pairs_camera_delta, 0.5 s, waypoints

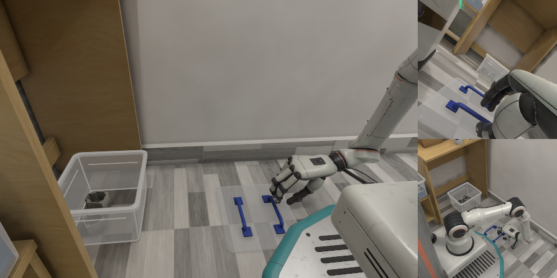R 258 202 820, -47 76 44, -88 -34 -35, 35, tips 21 39 177, 33 94 178, 9 95 178, -14 57 94, -31 56 85. Camera 683, 3 -83 -55

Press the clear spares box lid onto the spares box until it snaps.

position x=-27 y=+29 z=+15 rotation rx=+0.0 ry=-0.1 rz=+0.5 grip=-17 thumb thumb_x=+0 thumb_y=+9 thumb_z=+0 index index_x=+0 index_y=-10 index_z=+0 middle middle_x=+0 middle_y=-10 middle_z=+0 ring ring_x=+0 ring_y=+0 ring_z=+0 little little_x=+1 little_y=+0 little_z=+0
